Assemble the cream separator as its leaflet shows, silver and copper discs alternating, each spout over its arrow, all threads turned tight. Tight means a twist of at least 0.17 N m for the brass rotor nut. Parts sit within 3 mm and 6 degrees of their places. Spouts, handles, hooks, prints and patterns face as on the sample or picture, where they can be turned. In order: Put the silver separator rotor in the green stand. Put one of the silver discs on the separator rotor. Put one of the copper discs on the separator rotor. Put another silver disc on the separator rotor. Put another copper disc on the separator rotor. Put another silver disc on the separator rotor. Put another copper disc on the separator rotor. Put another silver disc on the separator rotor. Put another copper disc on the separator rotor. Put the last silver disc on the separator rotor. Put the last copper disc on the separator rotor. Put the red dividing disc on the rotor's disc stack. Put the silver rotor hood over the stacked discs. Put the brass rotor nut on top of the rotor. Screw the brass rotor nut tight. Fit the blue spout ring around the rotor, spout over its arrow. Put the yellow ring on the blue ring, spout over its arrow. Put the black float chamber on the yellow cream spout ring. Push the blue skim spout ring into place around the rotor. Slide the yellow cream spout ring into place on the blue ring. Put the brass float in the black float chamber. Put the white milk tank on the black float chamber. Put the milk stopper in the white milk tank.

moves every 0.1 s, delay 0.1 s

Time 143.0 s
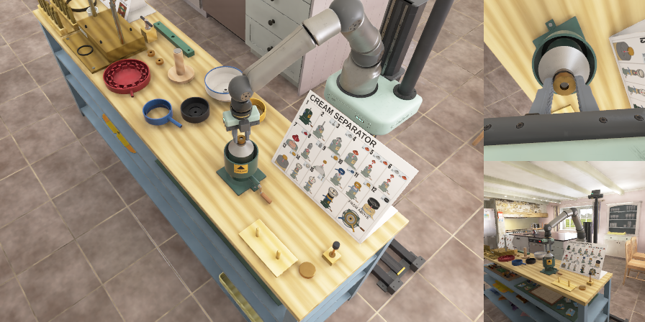C552 R498760471500600500600500509031e573661502

R500499500500553500500
R500499500500550500500
R500499500500531500500
hold
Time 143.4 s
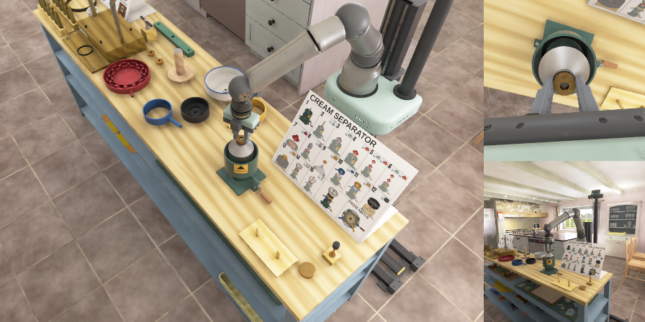C552 R498760471500600500579500438031e576663497

R500499500500501500500
hold
R500499500500500500514
hold
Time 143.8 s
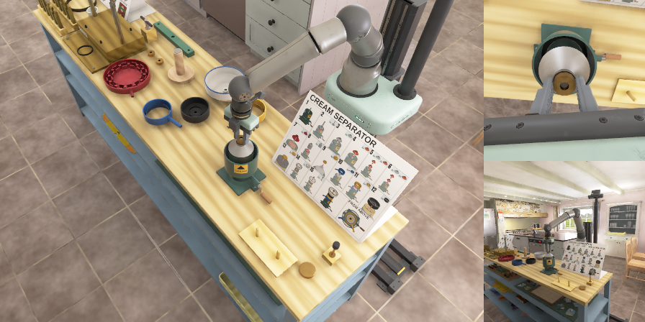C552 R498760471500600500576500435036e576663497

hold
hold
R500501500500496500500
R500501500500477500500
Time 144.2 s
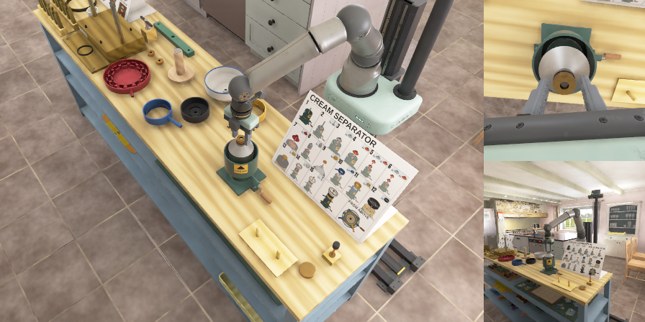C552 R498759471500600500577500436045e576663497

R500500500500457500500
R500500500500448500500
R500500500500447500500
R500500500500447500500
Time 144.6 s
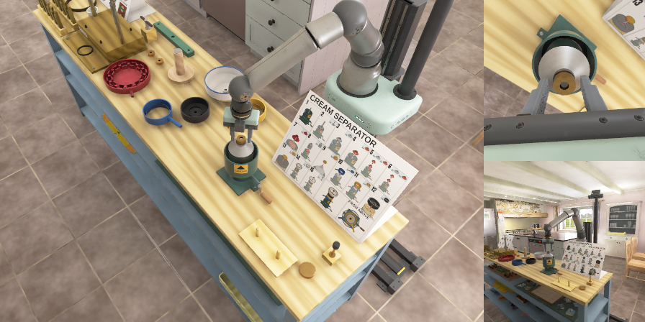C552 R498760471500600500600500496045e574661501

R500500500500447500500
R500500500500447499500
R500500500500447499500
R500500500500447500500
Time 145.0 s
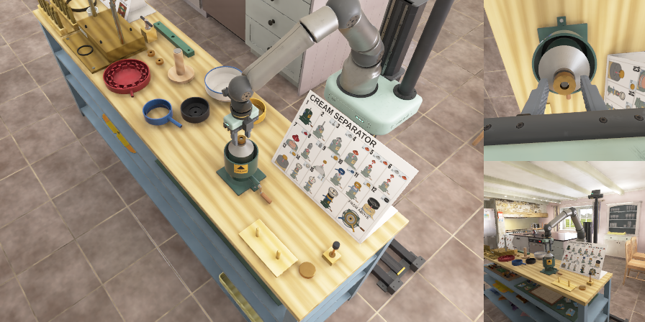C552 R498759470500600500571500570045e570659507

R500500500500447500500
R500500500500447500500
R500500500500447500500
R500500500500447500500
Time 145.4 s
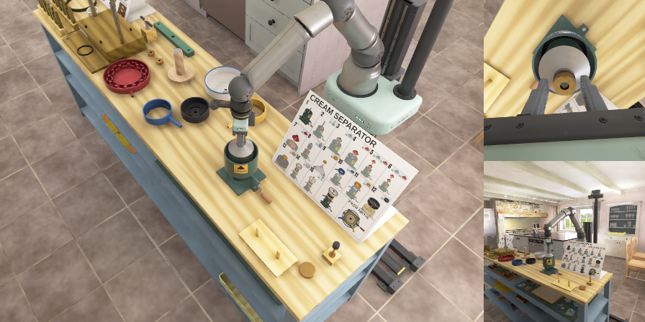C552 R498759470500600500486500599045e565658514

R500500501500447500500
R500500501500447499500
R500500500500447499500
R500500500500447500500
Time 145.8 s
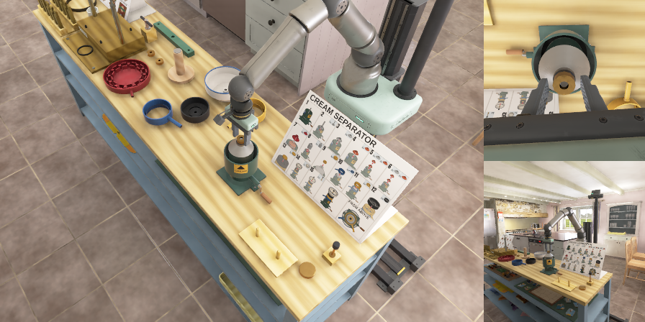C552 R498759471500600500424500565045e562658518

R500500500500447500500
R500500500500447500500
R499500500500447500500
R500500500500447500500
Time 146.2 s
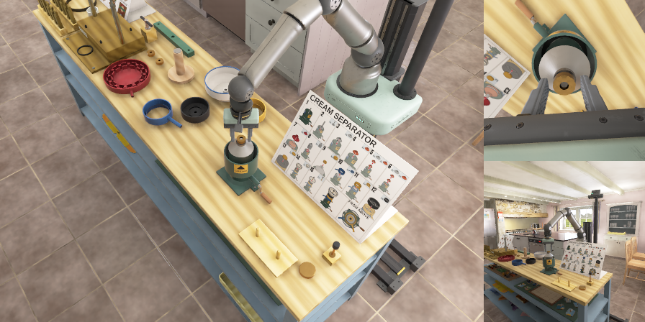C552 R498759471500600500402500479045e557659524

R500500500500447500500
R500501500500447500500
R500500500500447499500
R500500500500447499500
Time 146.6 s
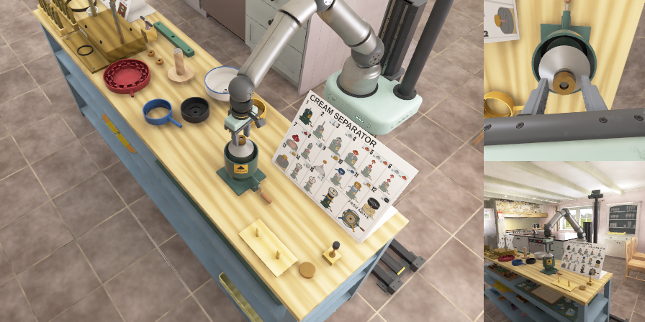C552 R498759470500600500449501414045e553660529

R500500500499448500500
R500500500499448500500
R500500500500451500500
R500500500500469500500
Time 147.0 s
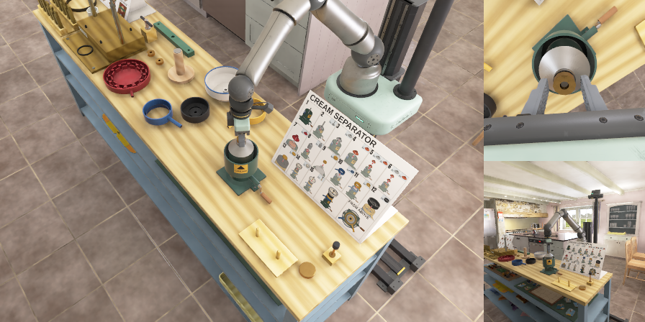C552 R498759470500600500517500401045e550662534

hold
R500500500500499500500
hold
R500500500500500500460
R501500500500500500460
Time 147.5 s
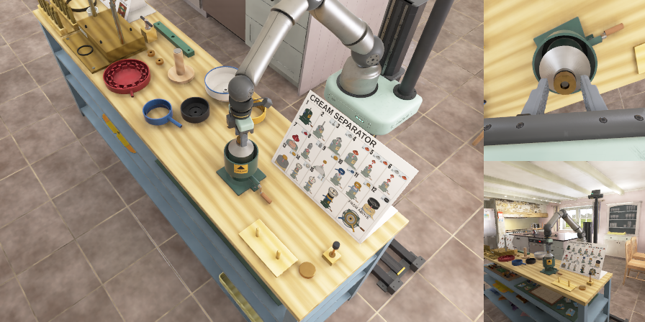C552 R498759471500600500535500406045e548663535

R500500500500500500464
hold
R500500501500504500500
R500500501500523500500
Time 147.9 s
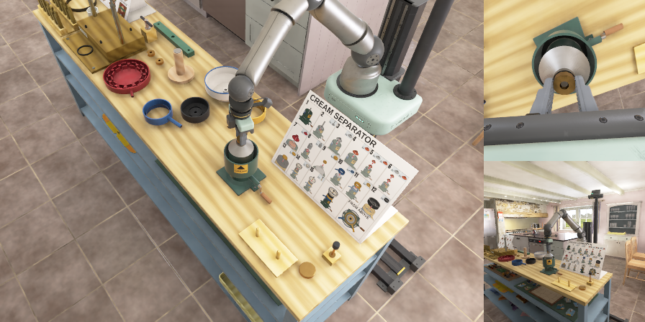C552 R498759470500600500534500406030e549663535

R500500500500543500500
R500500500500552500500
R500500500500554500500
R500500500500553500500
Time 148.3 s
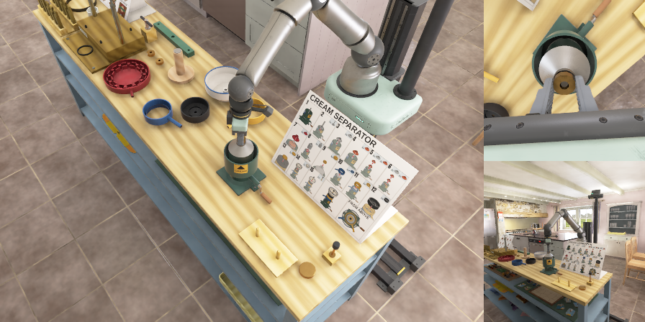C552 R498759470500600500470500405030e553660530

R500500500500553500500
R500500500501553500500
R500500500501553500500
R500500500500553500500
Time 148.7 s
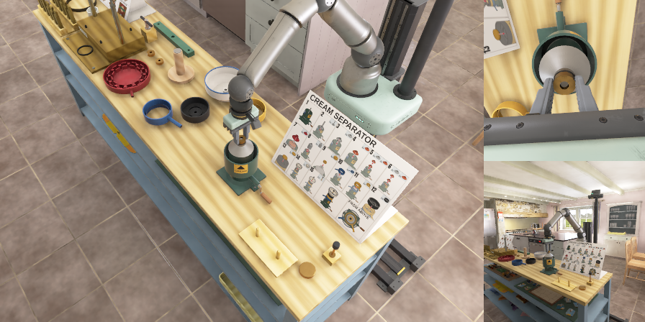C552 R498759471500600500415500448030e556659526

R500500500500553500500
R500500500500553500500
R500500500500553500500
R500500500500553500500
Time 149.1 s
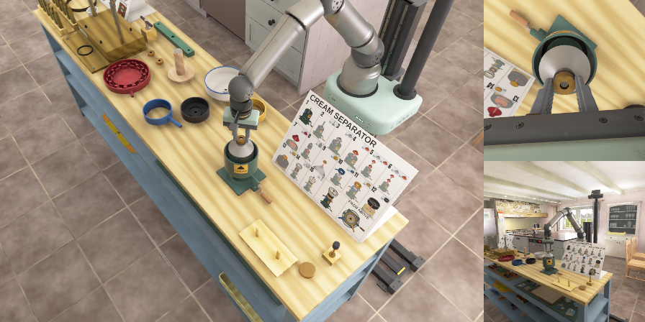C552 R498760471500600500407500537029e561658520

R500500500500553500500
R499500500500553500500
R499500500500553500500
R499500500500553500500
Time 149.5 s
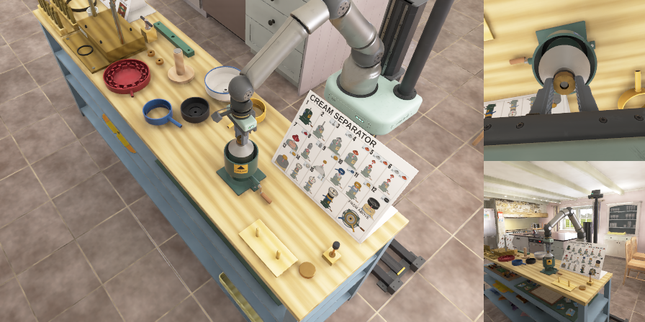C552 R498760471500600500454500589029e564658516

R499500500500553500500
R499500500501553500500
R499500500501553500500
R499500500500553500500
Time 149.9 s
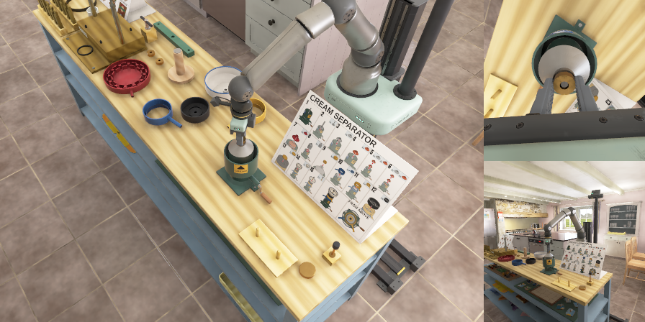C552 R498760470500600500543500590029e568659509

R499500500500553500500
R499500500501553500500
R500500500501553500500
R500500500500553500500
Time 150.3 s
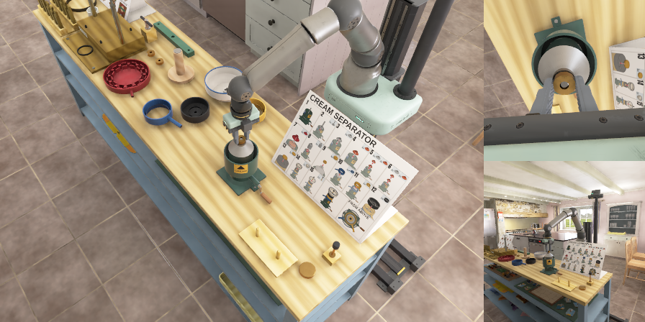C552 R498760470500600500596500529029e572661503

R500500500500553500500
R500500500500553500500
R500500500500550500500
R500500500500530500500
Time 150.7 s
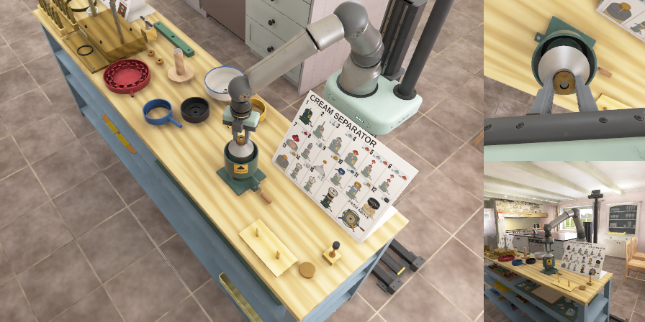C552 R498760470500600500587500451029e575663497

R500500500500510500500
hold
hold
R500500500500500500515
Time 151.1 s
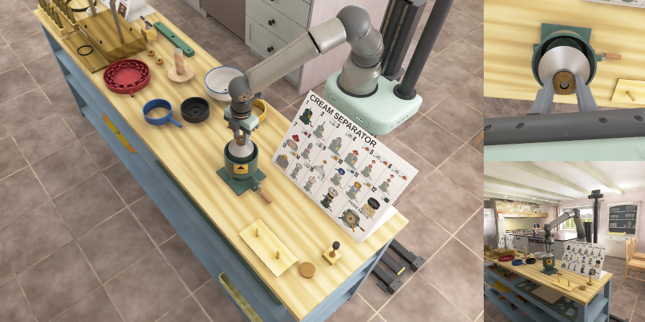C552 R498760470500600500577500436029e576663497

hold
hold
hold
R500500500500496500500
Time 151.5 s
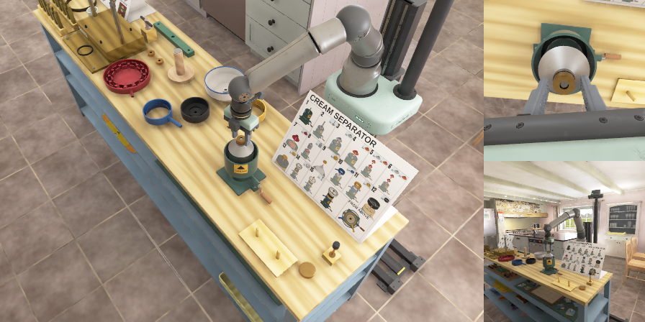C552 R498760470500600500577500436044e576663497

R500500500500477500500
R500500501500457500500
R500500501500449500500
R500500500500447500500
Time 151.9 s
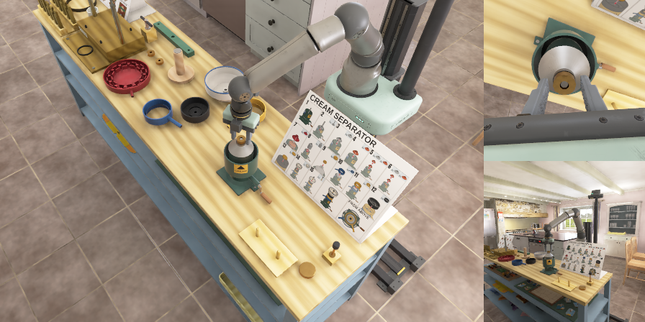C552 R498760471500600500597500475044e573661501

R500500499500447500500
R500500500500447500500
R500500500500447500500
R500499500500448500500
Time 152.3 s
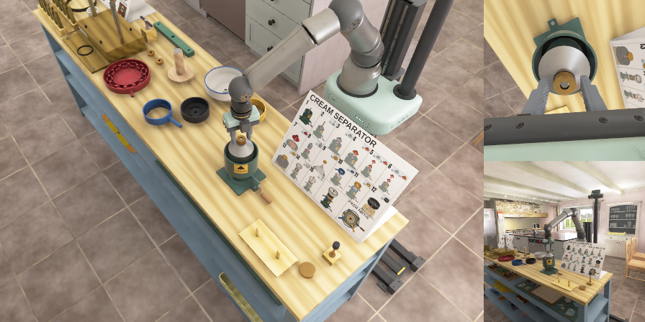C552 R498760470500600500584500555044e570659507

R500500500500448500500
R500501500500447499500
R500500500500447499500
R500500500500447500500
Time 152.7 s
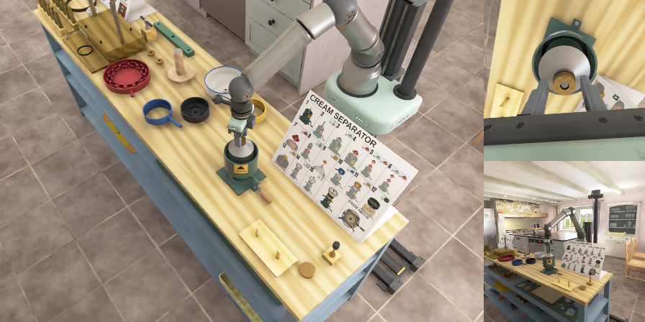C552 R498760470500600500517500598044e566659512

R500500500500447500500
R500500500500447500500
R500500501500448500500
R500500501500448500500
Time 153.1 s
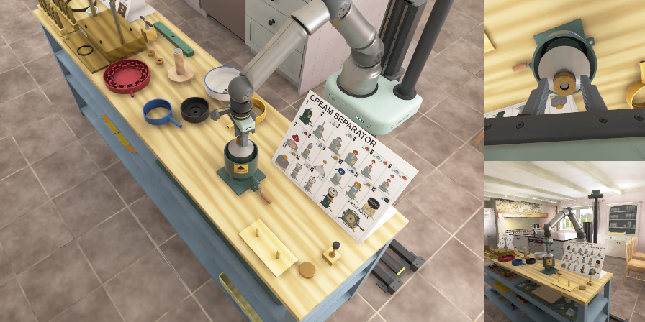C552 R498760470500600500440500580044e562658518

R500500500500447500500
R500500500500447500500
R500500500500448499500
R500500500500448499500
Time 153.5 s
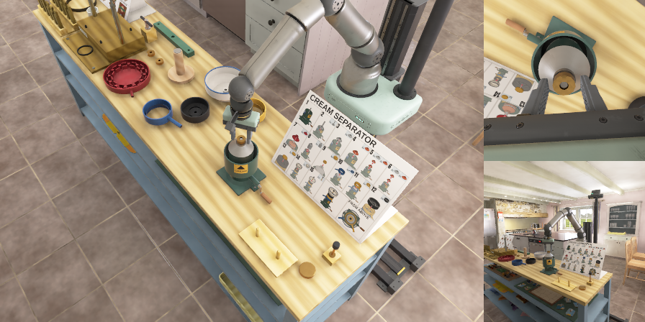C552 R498760471500600500402500520044e559658522

R500500500500447500500
R500500500500447500500
R500501500500447500500
R500501500500447500500
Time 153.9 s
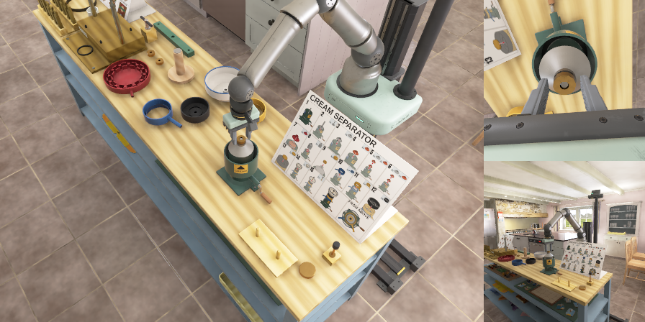C552 R498760470500600500418500443044e555660527

R500500501500447500500
R500500500499447500500
R500500500499448500500
R500500500500451500500
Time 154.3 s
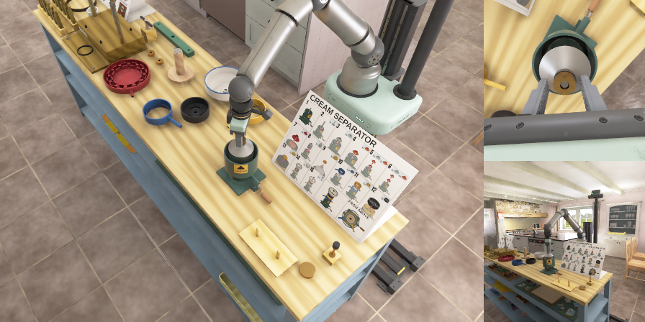C552 R498760471500600500496500400044e550662534

R500500500500470500500
R500500500500490500500
hold
hold
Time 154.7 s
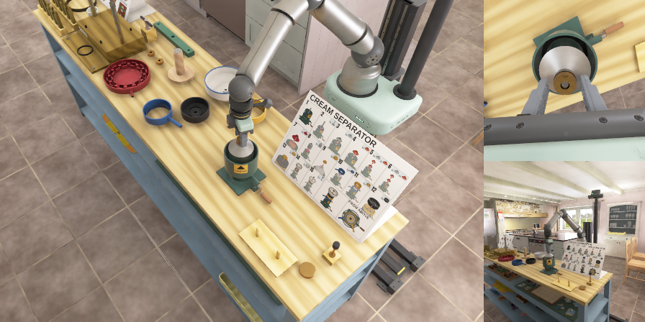C552 R498760471500600500534500406044e548663535

R500500500500501500492
hold
hold
R500500500500500500492
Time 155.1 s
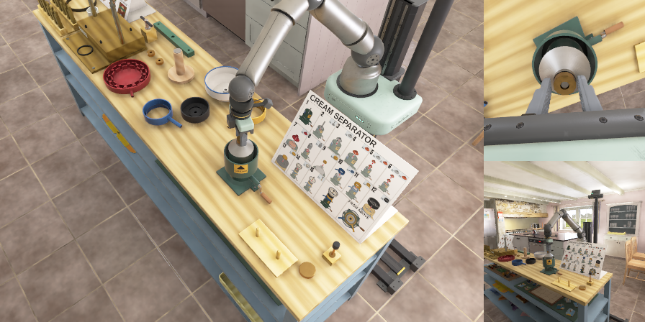C552 R498760471500600500533500406036e549663535

hold
R500500500500500500492
hold
R500500500500500500492
R500500500500504500500
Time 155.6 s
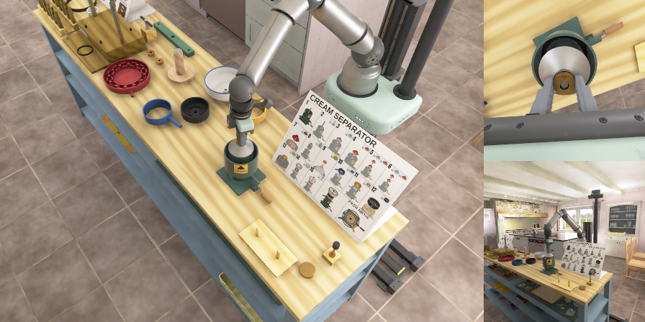C552 R498760470500600500533500406030e549663535

R500500500500523500500
R500500500500543500500
R500500500500551500500
R500500500500552500500
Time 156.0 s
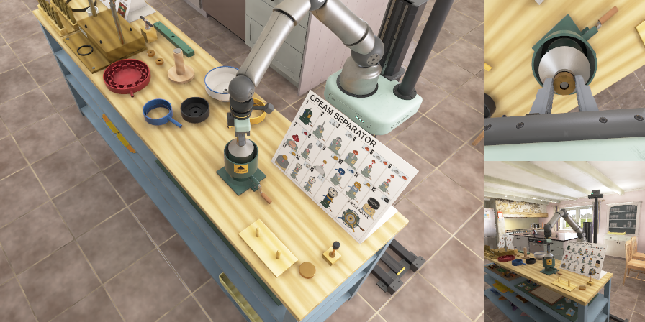C552 R498760470500600500489500401030e552661531

R500500500500553500500
R500500500500553500500
R500500500500553500500
R500500500500553500500
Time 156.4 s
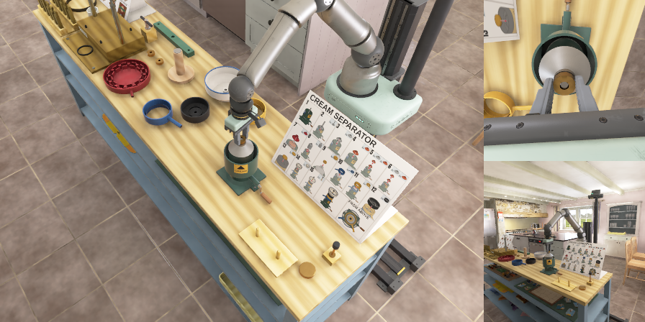C552 R498760470500600500426500432030e555660527

R500500500500553500500
R500500500500553500500
R500500500500553500500
R500500500500553500500
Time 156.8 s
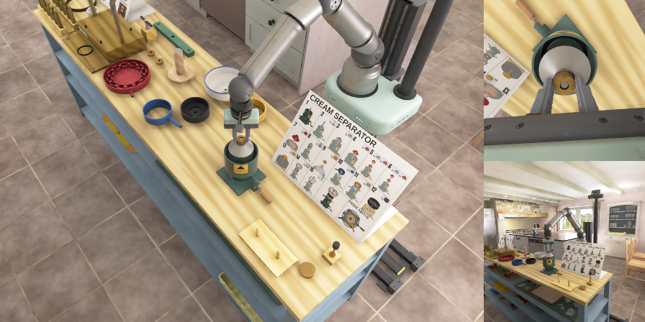C552 R498760470500600500402500518030e560658521

R500500500500553500500
R500500500500553500500
R500500500500553500500
R500500500500553500500
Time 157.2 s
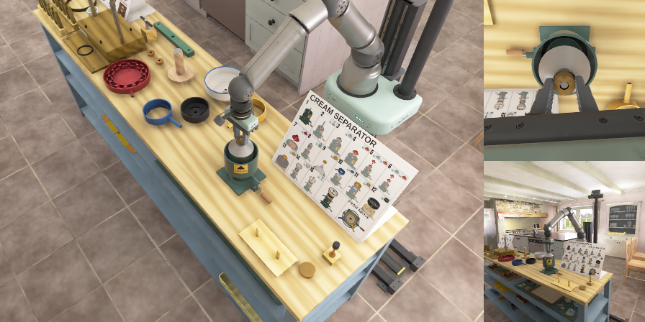C552 R498760470500600500447500585030e564658516

R500500500500553500500
R500500500500553500500
R500500500500553500500
R500500500500553500500
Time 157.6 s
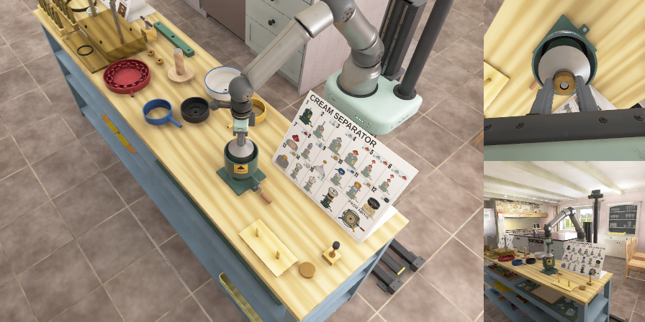C552 R498760471500600500526500597030e567659510

R500500500500553500500
R500500500500553500500
R500500500501553500500
R500500500501553500500
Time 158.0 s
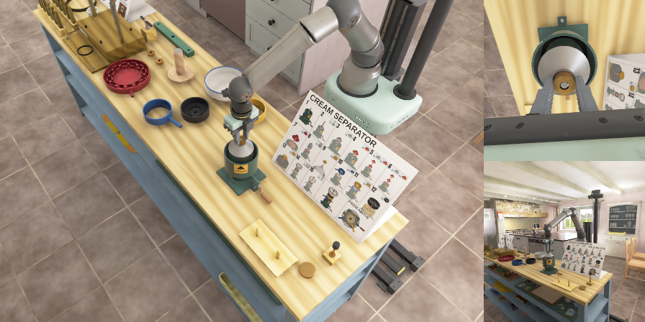C552 R498760471500600500588500547030e571660504

R500500500500553500500
R500500500500553500500
R500500500500553500500
R500500500500549500500
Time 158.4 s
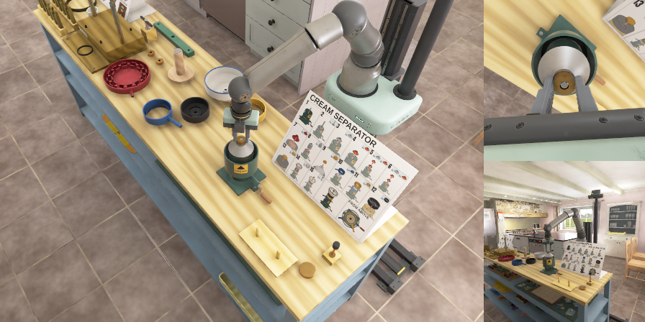C552 R498760471500600500595500468029e575663499

R500500500500531500500
R500500500500512500500
hold
hold
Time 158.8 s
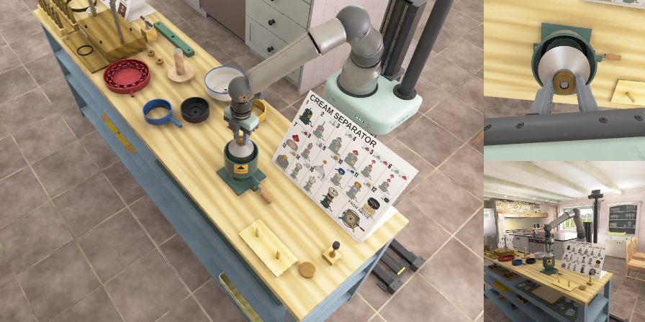C552 R498760470500600500577500437030e576664497

R500500500500502500514
hold
hold
hold
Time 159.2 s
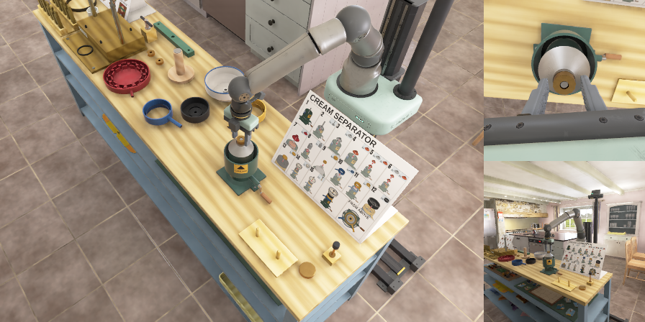C552 R498760470500600500576500435044e576664497

R500500500500491500500
R500500500500474500500
R500500501500463500500
R500500500500459500500
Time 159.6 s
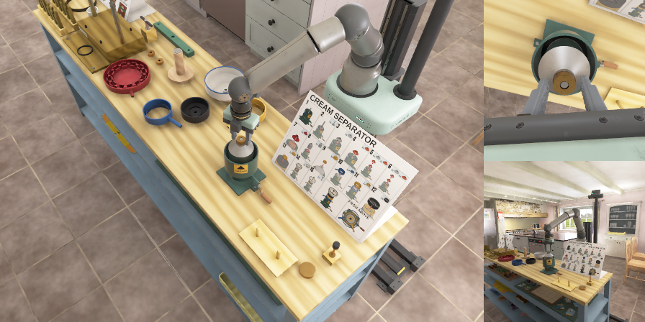C552 R498760471500600500594500465044e574662499

R500500500500459500500
R500500500500459500500
R500499500500469500500
R500500500500486500500
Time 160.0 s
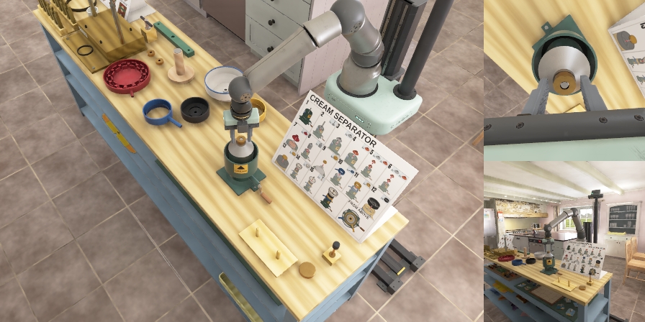C552 R498760471500600500598500518044e572661503

hold
hold
hold
R500500500500500500492
hold
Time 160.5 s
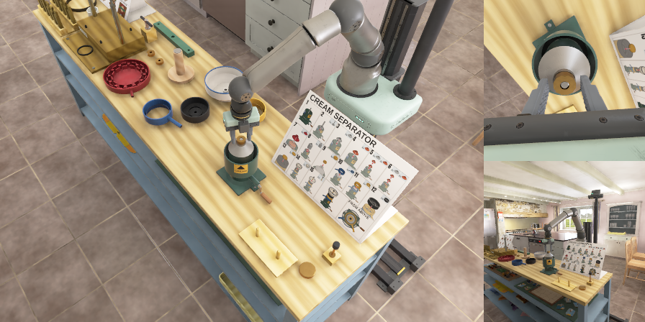C552 R498760470500600500597500525037e572661503

R500500500500500500492
hold
R500500500500500500492
hold
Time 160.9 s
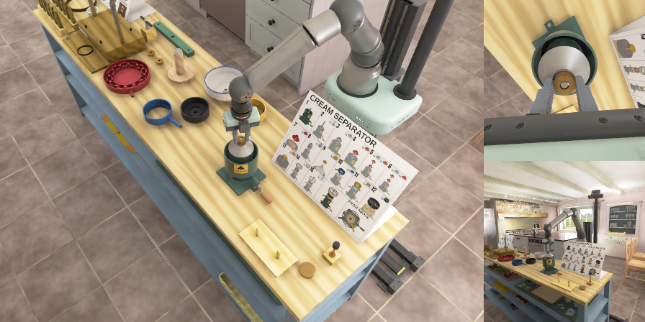C552 R498760470500600500597500525029e572661503

R500500500500511500492
R500500500500529500500
R500500501500543500500
R500500500500547500492
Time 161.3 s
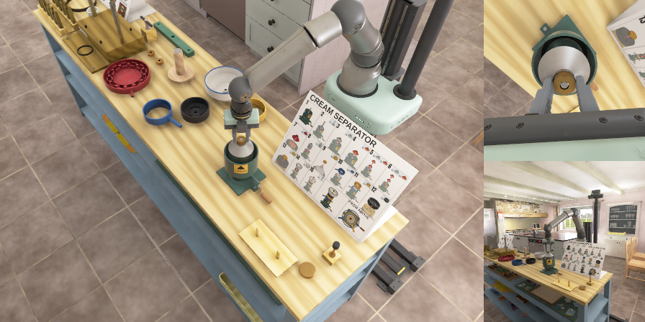C552 R498760471500600500599500489032e573661501

R500500500500537500500
R500500500500518500492
hold
R500500500500500500492
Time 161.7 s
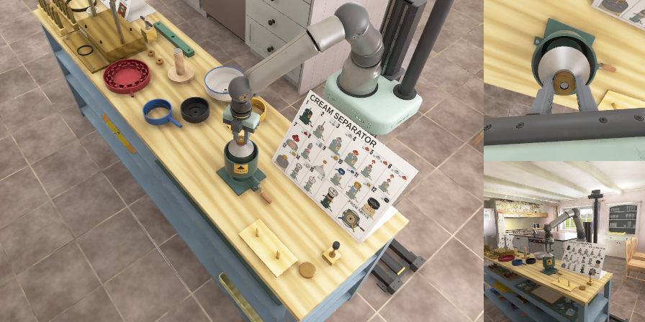C552 R498760471500600500590500456029e575663499

hold
hold
hold
R500500500500500500514
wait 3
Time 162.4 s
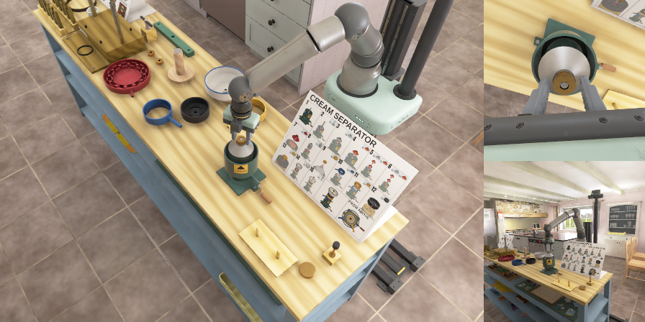C552 R498760471500600500590500456043e575663499

R500495501
R499486501500499500500
R495483504501495499500
R487486510502488499500
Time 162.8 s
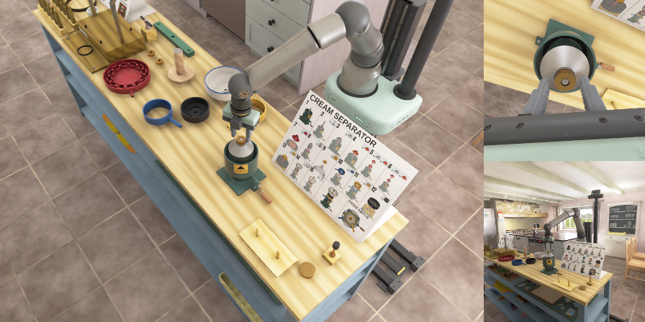C552 R497755472501600501591500459043e575661500

R480492515502483499497
R479498516502482499500
R479503516503482500500
R480505516503482500500
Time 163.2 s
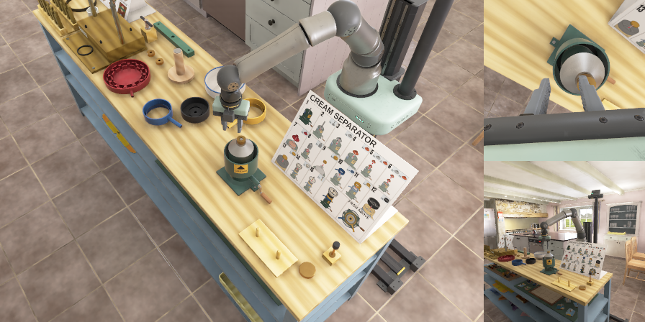C552 R488754478501600505599500485040e568664502

R479506516503482500500
R479507516503482500500
R480508516503482500497
R479508517502482501500
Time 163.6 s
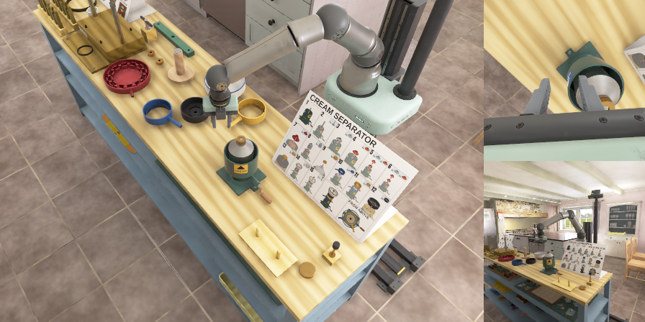C552 R479757486499600509599500513040e561668504

R479509516502482501500
R480509516503483501500
R480509516503482501496
R479510516502482501500
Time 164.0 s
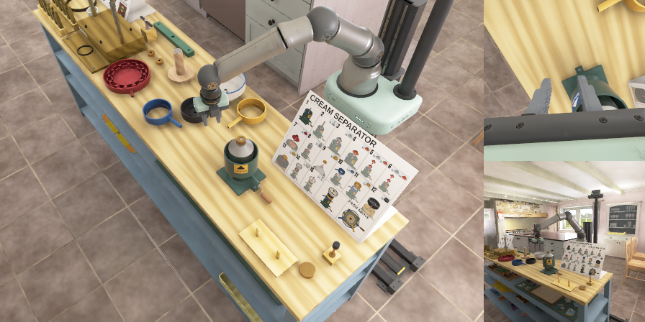C552 R470761493495599512591500541036e555671507

R479510516502482502500
R480510516502482502500
R480510516503482502500
R479511516502482502500
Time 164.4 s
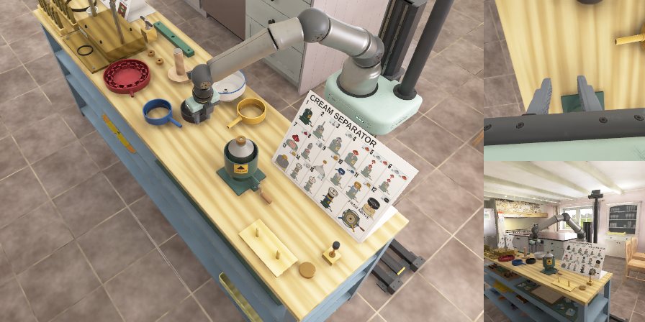C552 R460765500489598514576500565036e549675511

R479511516502482502497
R479510517502482502500
R480511516502482502495
R480511516501482503500
